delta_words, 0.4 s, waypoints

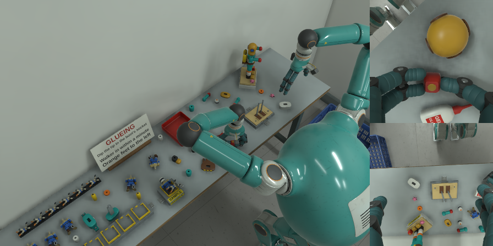R 432 1182 1106, 0 100 0, -76 0 -65, 126, tips 0 -75 146, 12 74 147, -12 74 147. L 178 1459 979, 0 100 -1, -100 0 1, 16, tips 0 18 129, 12 -15 131, -12 -15 130. Base. Camera 1475, -3 80 60, 100 3 0

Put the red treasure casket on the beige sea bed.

R right 0 L right 1 up 37 tipaway 0 close 14t500495497i500505498m500504498 B500500500
